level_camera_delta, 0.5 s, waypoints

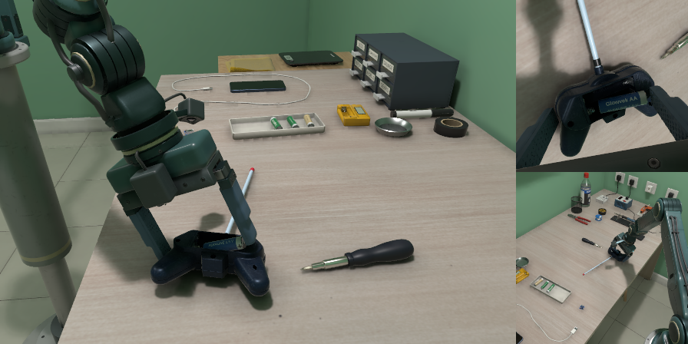R -65 302 356, 36 92 -13, 92 -38 -13, 101. Camera 1096, 0 51 86, 100 1 0

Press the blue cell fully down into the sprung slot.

R500501500500500503500
